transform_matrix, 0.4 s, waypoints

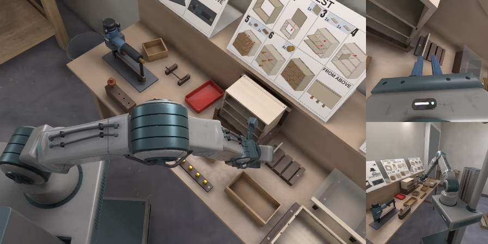R 202 -630 108, 33 -59 -74, -29 -80 52, 20. Base. Camera -240 -341 1030, 51 -2 -86, 4 -100 4
matrix: 0.900 -0.289 0.327 0.202 -0.042 -0.804 -0.593 -0.630 0.434 0.519 -0.736 0.108; gripper: 0.020
base: 0.000 0.000 0.000

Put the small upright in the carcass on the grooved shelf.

matrix: 0.681 -0.649 0.338 0.213 -0.537 -0.757 -0.372 -0.651 0.497 0.072 -0.865 0.084
